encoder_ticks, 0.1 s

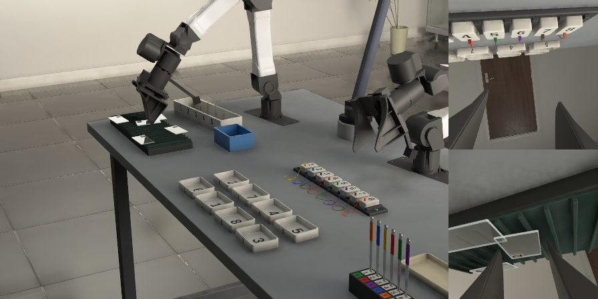R joints -17 5 123 17 93 1, 417 -418 41, 53 -22 -82, 34 94 -3, 49. L joints 10 -81 165 26 100 -15, 271 303 107, 94 1 -35, 10 95 29, 75. Camera 1437 1391 660, -54 -77 -33, -81 59 -3
1855,2102,3446,2246,3108,2062,49,2164,1131,3928,2343,3186,1882,75

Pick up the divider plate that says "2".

1855,2103,3450,2241,3108,2062,49,2164,1131,3928,2343,3186,1882,75
